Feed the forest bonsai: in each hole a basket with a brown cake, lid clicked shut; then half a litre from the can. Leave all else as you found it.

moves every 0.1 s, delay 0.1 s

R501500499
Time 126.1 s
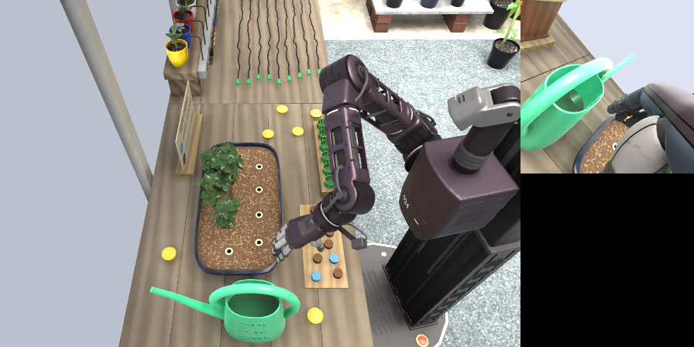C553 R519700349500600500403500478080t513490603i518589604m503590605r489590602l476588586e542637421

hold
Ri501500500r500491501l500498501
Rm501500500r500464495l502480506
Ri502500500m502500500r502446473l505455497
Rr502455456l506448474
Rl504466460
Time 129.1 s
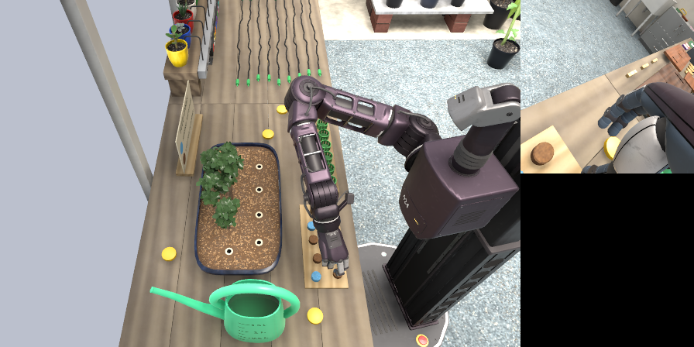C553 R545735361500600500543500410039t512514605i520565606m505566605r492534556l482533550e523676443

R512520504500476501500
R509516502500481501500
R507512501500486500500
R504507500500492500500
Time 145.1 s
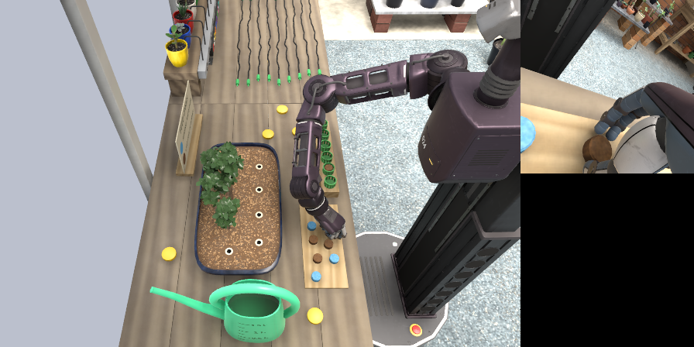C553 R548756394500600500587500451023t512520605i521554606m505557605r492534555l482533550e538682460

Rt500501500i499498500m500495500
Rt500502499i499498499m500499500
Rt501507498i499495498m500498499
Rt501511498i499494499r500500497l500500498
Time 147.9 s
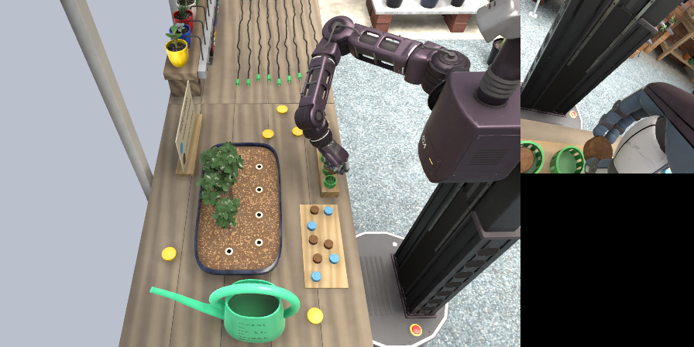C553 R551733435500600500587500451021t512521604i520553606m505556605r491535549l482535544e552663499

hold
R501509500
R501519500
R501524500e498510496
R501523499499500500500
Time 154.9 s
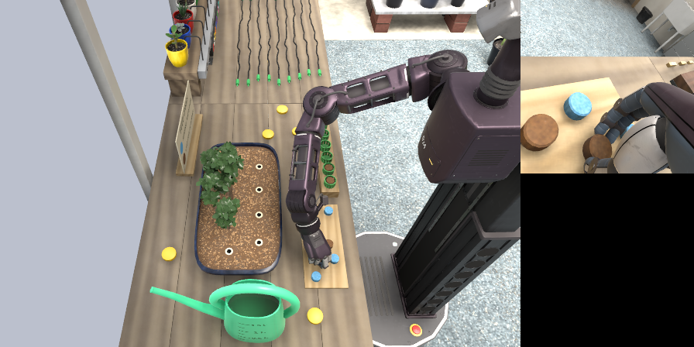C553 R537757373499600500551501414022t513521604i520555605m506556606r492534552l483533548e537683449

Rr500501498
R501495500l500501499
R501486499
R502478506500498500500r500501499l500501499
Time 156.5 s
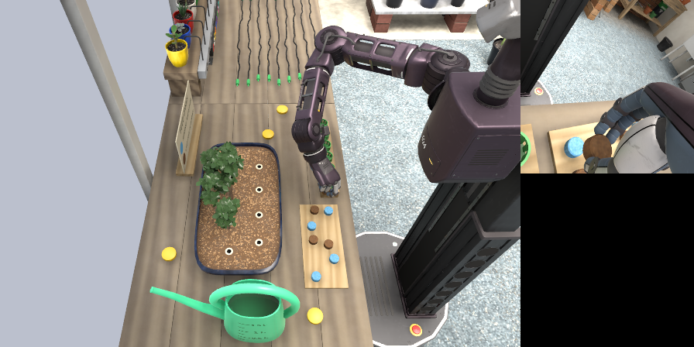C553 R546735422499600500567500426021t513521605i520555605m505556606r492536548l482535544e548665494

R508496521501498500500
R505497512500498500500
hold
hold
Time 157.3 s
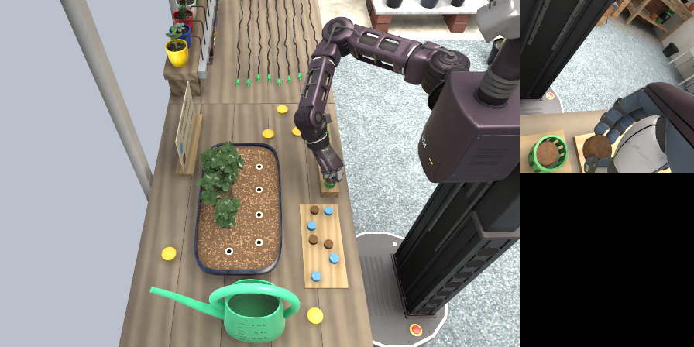C553 R548734429500600500569500428021t513521605i520555605m505556606r492536548l482535544e552664499

B500491499
B499478498
B499466498
B498460498
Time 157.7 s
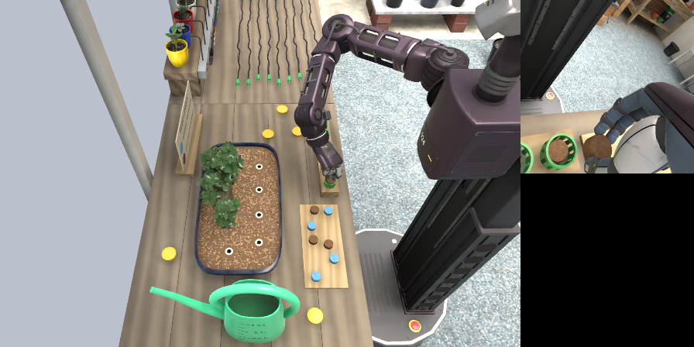C553 R548734436500600501569501427021t513521605i520555605m505556606r492536548l482535544e553664508

B499463498
B499473498
hold
hold
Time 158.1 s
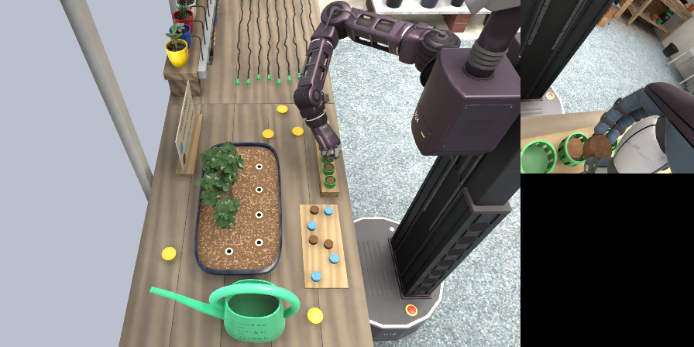C553 R548734450500600500568500427021t513521605i520555605m505556606r492536548l482535544e553664520

hold
hold
hold
hold
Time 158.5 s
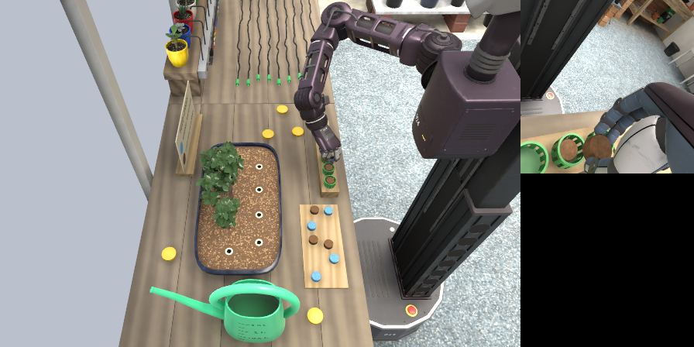C553 R548734449500600500568501427021t513521605i520555605m505556606r492536548l482535544e553664519

hold
hold
R502499505500499500500
R504498513500498500500
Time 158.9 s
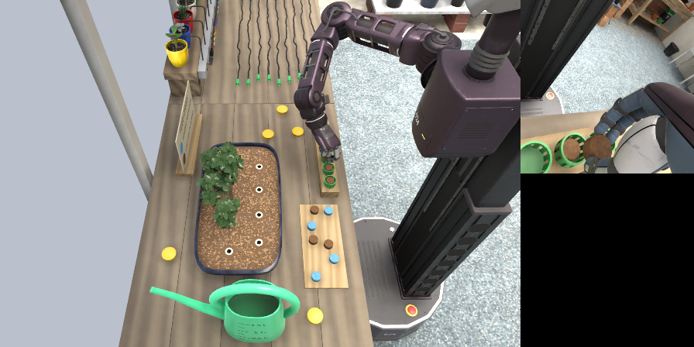C553 R548734449500600500569501427021t513521605i520555605m505556606r492536548l482535544e554664520

R507497520500498500500
R507496521500497500500
R506496518
R504497512500498500500
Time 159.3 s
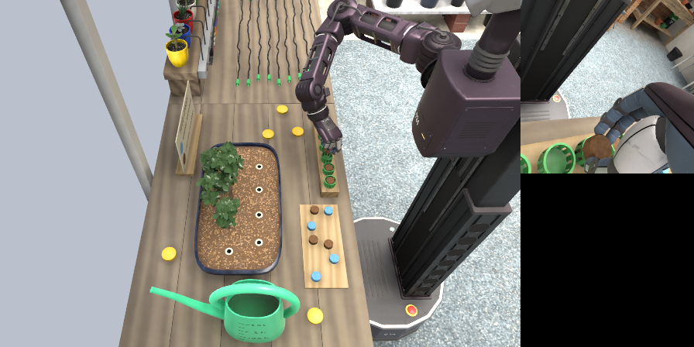C553 R550733458500600500571500430021t513521605i520555605m505556606r492536548l482535544e559663526

hold
R501500501
hold
hold
R501510500501500499500
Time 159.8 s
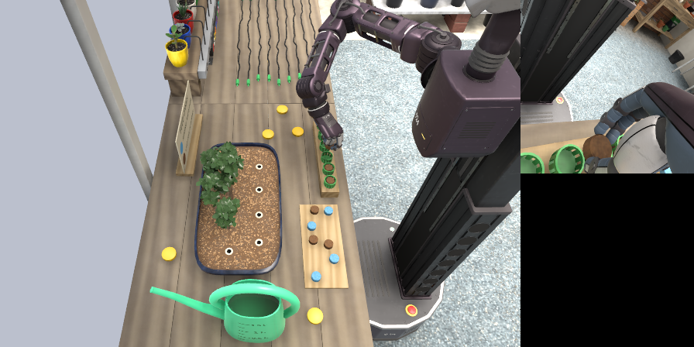C553 R551733460500600500572500430021t513521605i520555605m505556606r492536548l482535544e561663527

R501519500
R500524500
R500522500e496508495
R501518499
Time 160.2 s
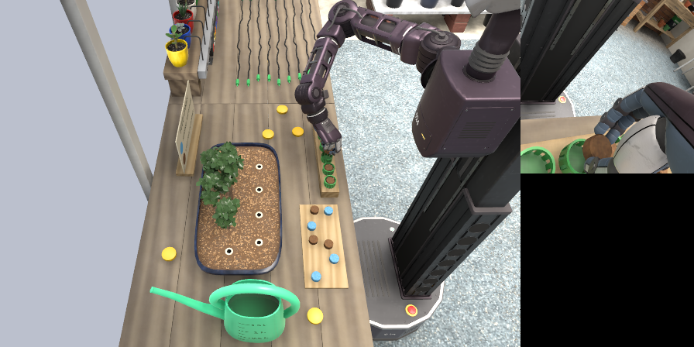C553 R551742460501600501572500430021t513521605i520555605m505556606r492536548l482535544e559667525

R501513499
R501509499
R501505499t500506499m500496499
R500502499t500502500i500499500m500499500
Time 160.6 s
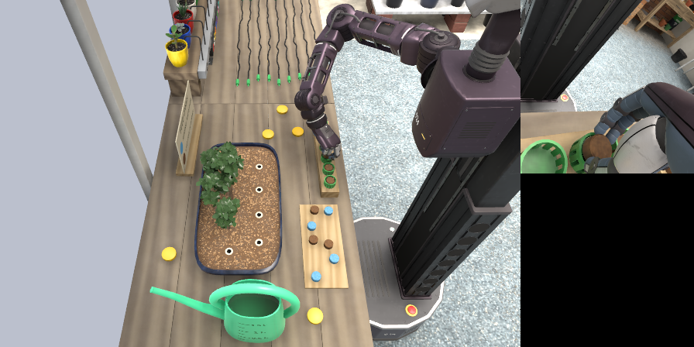C553 R551745460501600501572500430021t513521605i520555605m505556606r492536548l482535544e559669524

Rt500499500i500501500m500501500
Rt500497500i500504500m500504500
Rt500495500i500506500m500506500
Rt500491499i500509500m500511499r500498502l500499502
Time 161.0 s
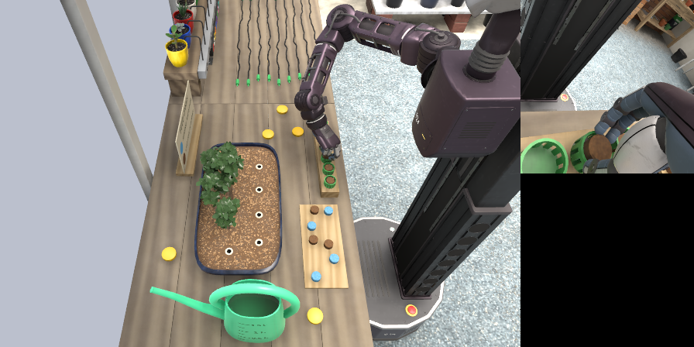C553 R551746460500600501572500430027t513518605i520558605m505558606r492536548l482535544e559669524

Rt500494499m500511499r500498503
Rt500497500r500499502
Rm500501500r500500502l500500501
Rm500498500r500500502l500500501
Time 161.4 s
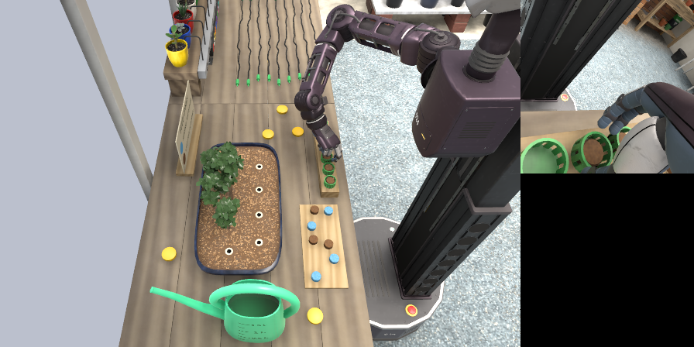C553 R551746460501600501572500430041t513512605i520565605m505567605r492534552l482534547e559669524

Rt500501500m500497501l500500501
Rr500500502l500500501
Rr500500503l501499503
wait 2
R501490499
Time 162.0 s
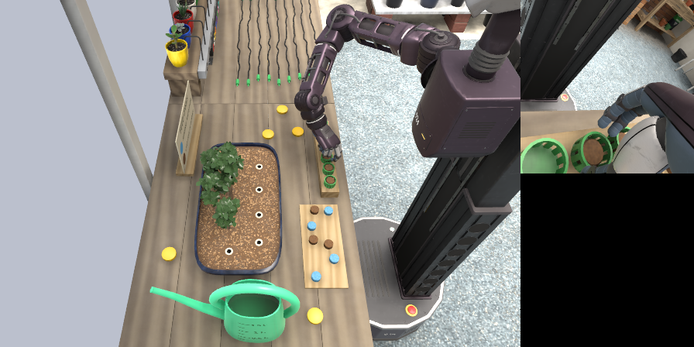C553 R551746460500600501572500430039t513513605i520565605m505565606r492534555l482533550e559669524

R501478498500501500500
R500464495500504500500
R500455492500508500500
R500451485500513500500e506476508
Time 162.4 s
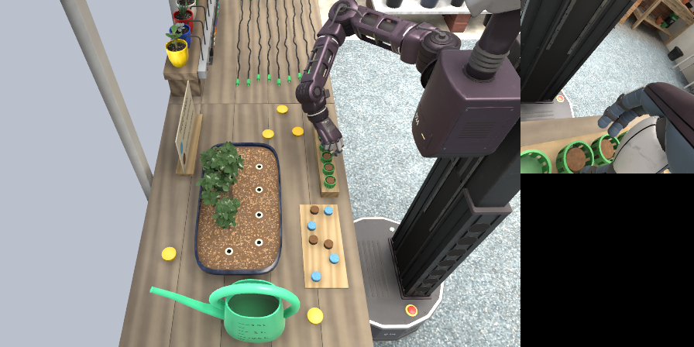C553 R551733458500600500568500427039t513513605i520565605m505565606r492534555l482533550e561663527

R500451479501517500500e503475505
R500456473501519500500e498478500
R499462470500520500500
R498469467500520499500
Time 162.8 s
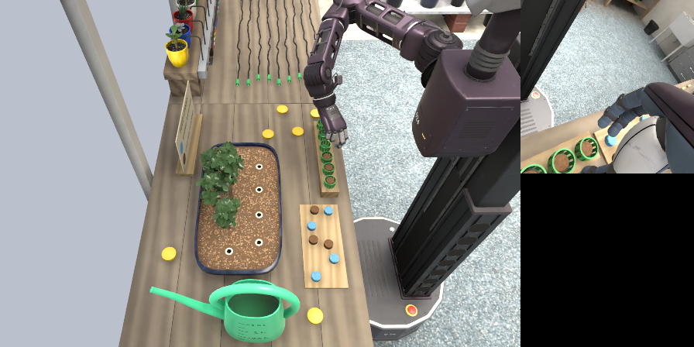C553 R551715449500600501547501412039t513513605i520565605m505565606r492534555l482533550e560654527

R496473464500520499500
R494478460500520500500e480479479
R493483455500520501500e475476470
R491491450500520501500
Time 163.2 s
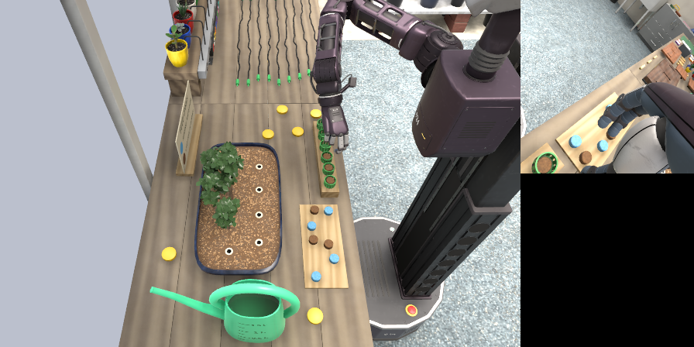C553 R548706433500600502521502402039t513513605i520565605m505565606r492534555l482533550e552646518

R490498446500520502500
R490509447500520502500
R491516450500520501500
R494521456500520501500
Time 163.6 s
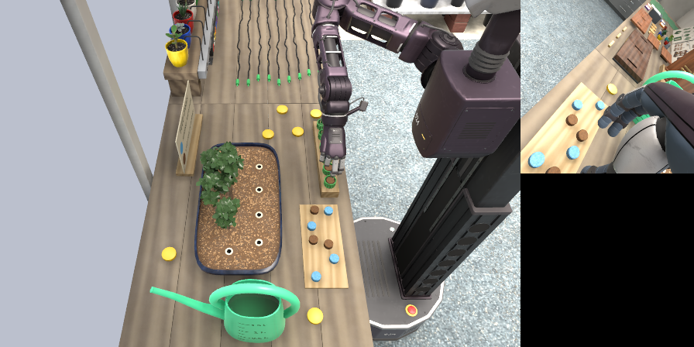C553 R545708413499600503494503400039t513513605i520565605m505565606r492534555l482533550e540643498

R497523461500521501500
R500525466499521501500
R502527470499521500500
R503529473498521500500
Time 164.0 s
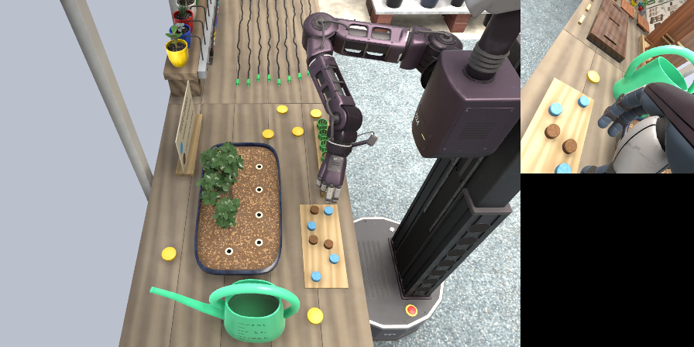C553 R545717398500600503467502406039t513513605i520565605m505565606r492534555l482533550e534656482

R503532475499521500500
R503538476499521500500
R504543477499520500500
R504543481499517501500e509541474
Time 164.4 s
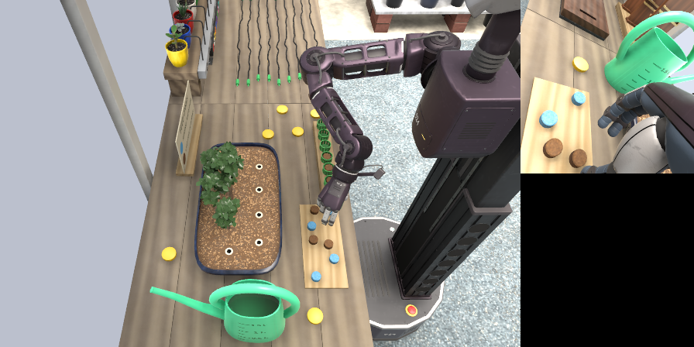C553 R546734388501600501439501421039t513513605i520565605m505565606r492534555l482533550e535675470

R502539486500513501500
R501531491500508501500
R501521495500505500500
R501511498
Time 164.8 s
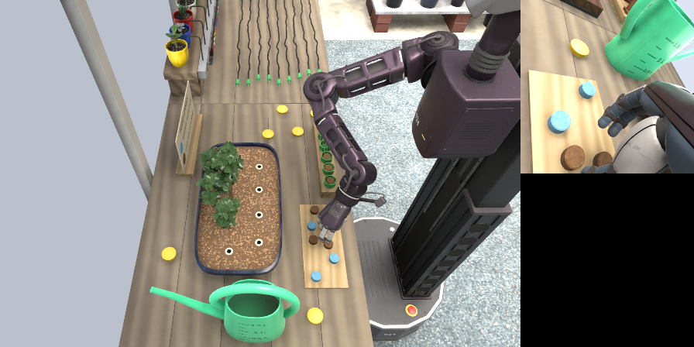C553 R547745384500600500431501428039t513513605i520565605m505565606r492534555l482533550e539685464

R500504499
hold
hold
hold
R500508500
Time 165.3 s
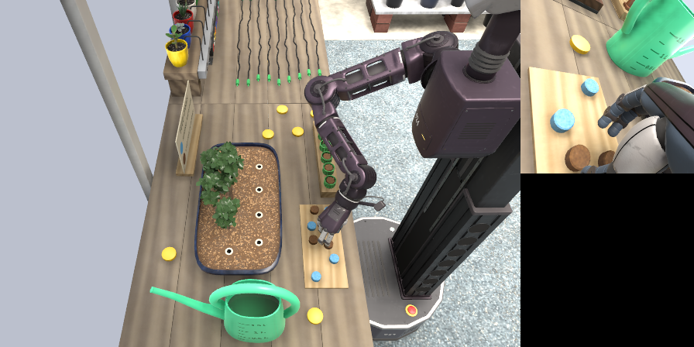C553 R546746384500600500431501428039t513513605i520565605m505565606r492534555l482533550e539686463

R500517499
R500521499
R499520499500500501500e505510498
R500516499e504507498
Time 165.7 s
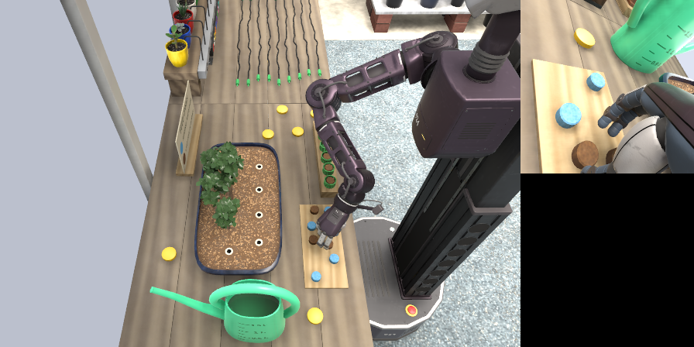C553 R546752384501600501431501428039t513513605i520565605m505565606r492534555l482533550e541691463

R501512500e503506499
R501506499e502504500
Re501501500
hold
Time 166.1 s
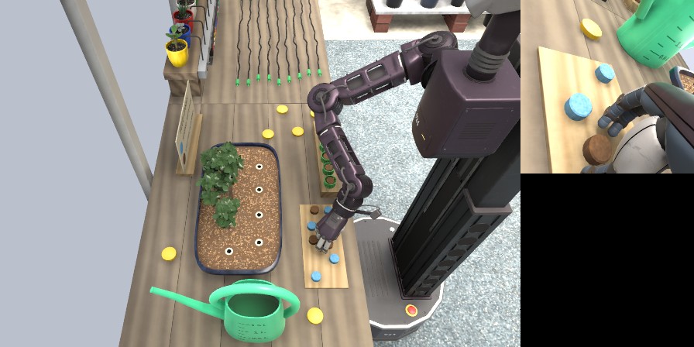C553 R546756384500600500431500428039t513513605i520565605m505565606r492534555l482533550e542692463

Rt500505500i500495500m500494500
hold
Rt500505500i500495500m500494500
R500500500t500504500i500495500m500494500
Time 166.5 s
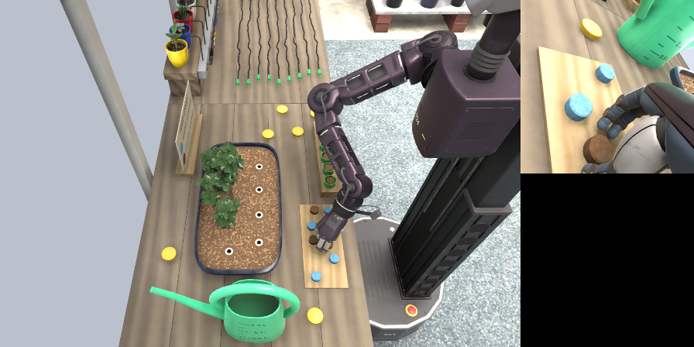C553 R546756384500600500431500428031t513517605i520561605m505560606r492534555l482533550e542692463

Rt500504500i500495500m500494500
Rt500504500i500495500m500494500
Rt500502500i500495500
Rt500499500i500495500m500499499
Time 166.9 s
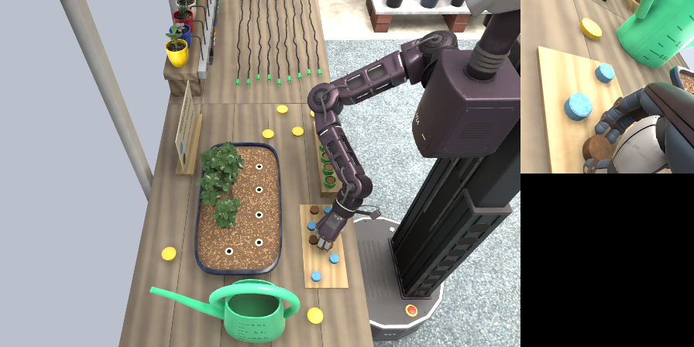C553 R546756384500600500431500428023t513520605i520555605m505555606r492534555l482533550e542692463

Ri500495500
Rt500507499i499499500m500496499
Rt501511498i499500499m500495499r500500498l500500498
Rt501508498i499501499m500496499
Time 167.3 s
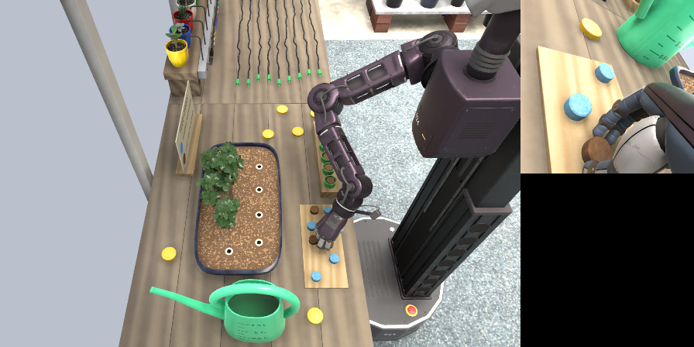C553 R546756384500600500431500428022t513519605i520553606m505554606r492534555l482533550e542692463

Ri500499499r500500497l500500498
Ri500498499l500500498
Rt500507499r500500498
Rm500495498r500501498l500501498
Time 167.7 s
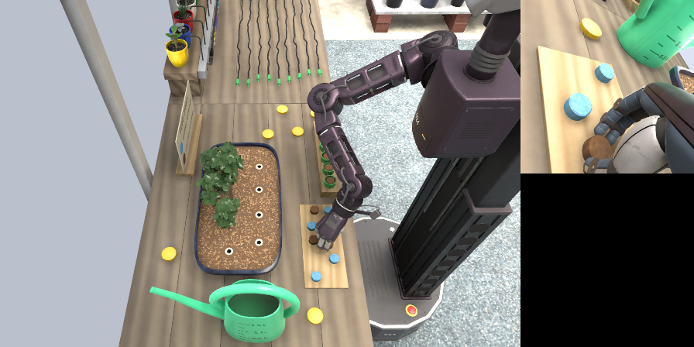C553 R546756384500600500431500428021t513520604i520554605m505554606r492534552l482533547e542692463

Rt499507499
hold
R501495499r499500499
R501485499t500508499l500500499
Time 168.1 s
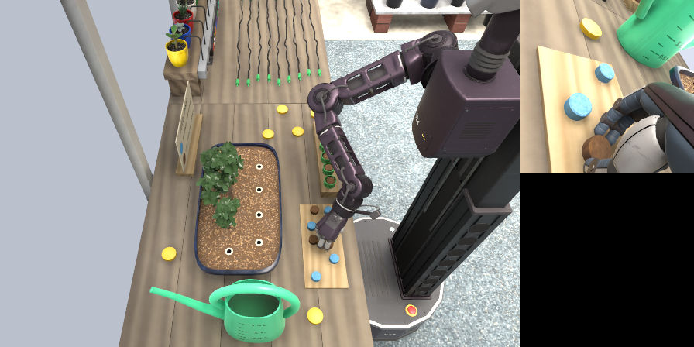C553 R546756384500600500431500428021t513520605i520554605m505554606r492535551l482534546e542692463

R500472500500499500500i499498500
R500459502500497500500r500501499e487473505
R500451505500493500500t500508498e485464509
R499447509500491500500i500497499m500494498e485458514
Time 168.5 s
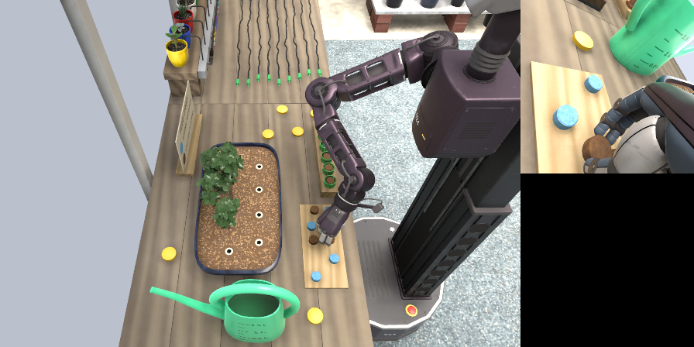C553 R546744384500600500433500426021t513520605i520554605m505554606r491535550l482534545e538682465

R499447513500489500500t500509498r500500499l500501499
R499447517501486500500
R498449522501484500500
R498451526501482500500e500451537
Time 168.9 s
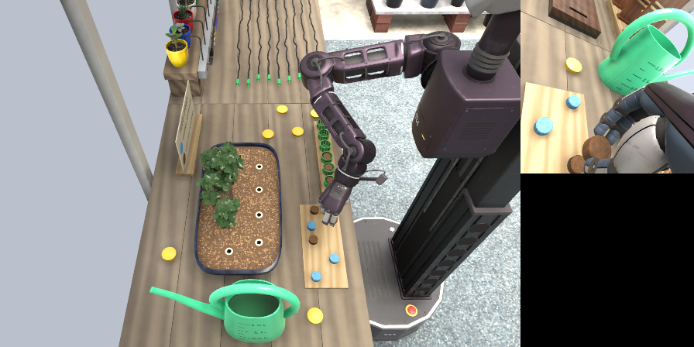C553 R545722390499600501446500416021t513520605i520554605m505554606r491535549l482535544e534664475

R498455530500481500500
R499460532500481499500
R501466535500481499500
R502472538501480499500
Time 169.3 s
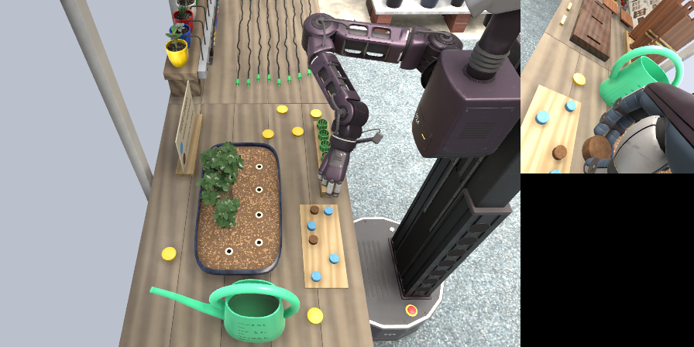C553 R544705403499600501470500405021t513520605i520554605m505554606r491535549l481535544e537647492

R504479543501480499500
R505488546500480499500
R507498549500480499500
R508507550500480499500
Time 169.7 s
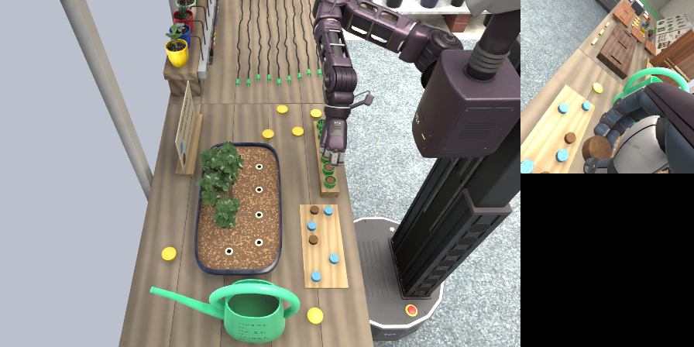C553 R545698421499600501497501400021t513520605i520554605m505554606r491535549l481535544e548643512

R509513550501480499500e532517540
R508517548501480499500e531517534
R507520546501480499500
R506522544501480499500
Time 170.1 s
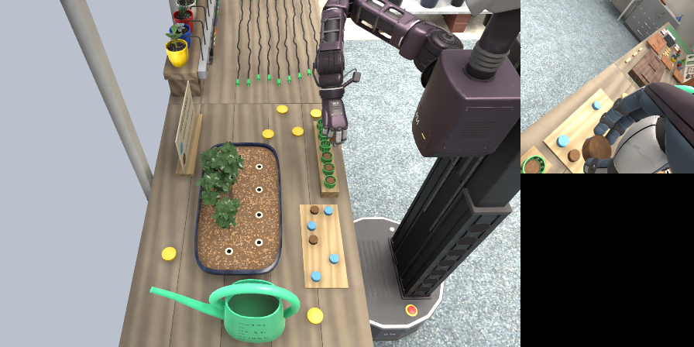C553 R548702441500600500525500403021t513520605i520554605m505554606r491535549l481535544e560650526

R505524542500480499500
R505527540500480500500
R504531538501480500500
R504536536501481500500
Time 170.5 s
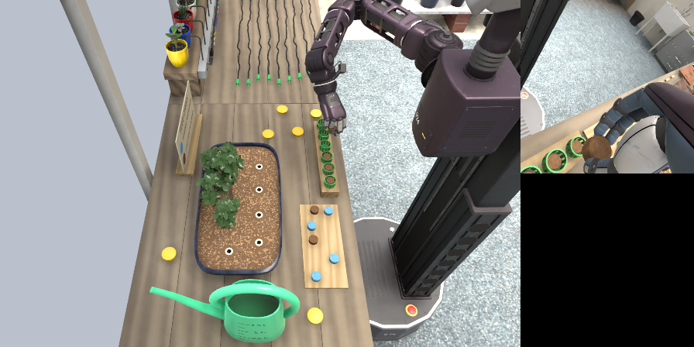C553 R550712458500600500550500414021t513520605i520554605m505554606r491535549l481535544e569657533

R503538532501482500500
R502538525500485500500e502509501
R501531516500490500500e499508499
R501523509501494501500
